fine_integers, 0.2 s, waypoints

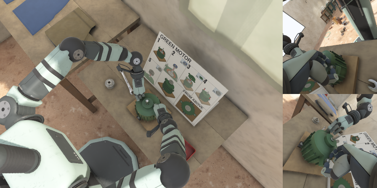R 492 -76 118, 2 4 -100, 44 89 5, 10, tips 15 23 90, 14 56 92, 6 36 62, -8 34 55. L 486 67 120, -5 -4 -100, 56 83 -7, 10, tips 14 -23 90, 15 -56 92, 5 -37 62, -8 -34 55. Base. Camera 318 -271 1136, 17 30 -94, 75 -66 -8
49165,-7590,11840,7144,30472,705,1012,1487,2335,8994,1447,5571,9175,551,3643,6203,-819,3369,5540,48636,6747,12028,-9111,-29668,906,1043,1426,-2334,9027,1467,-5614,9153,520,-3659,6215,-815,-3357,5526,0,0,0

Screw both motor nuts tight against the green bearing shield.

48981,-7442,11784,-6571,30831,813,1036,1441,2265,8994,1385,5535,9147,551,3628,6138,-816,3347,5498,48800,6924,12041,667,-31238,858,1056,1425,-2253,9100,1438,-5642,9147,521,-3682,6101,-816,-3363,5437,-7,-8,0
